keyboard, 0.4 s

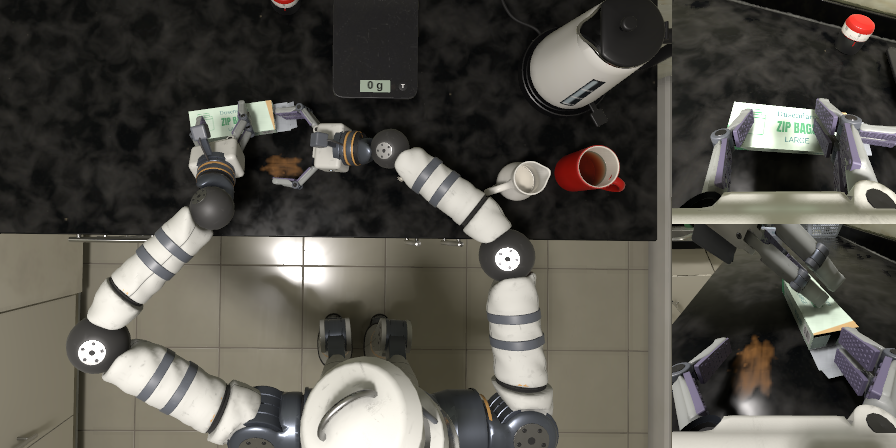R -99 937 165, -90 42 8, 9 0 100, 120. L -201 907 213, -7 64 76, 97 -12 19, 75. Camera 959, 2 100 1, 100 -2 0

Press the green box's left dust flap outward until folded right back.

R> a2 r15 w6 L> x1
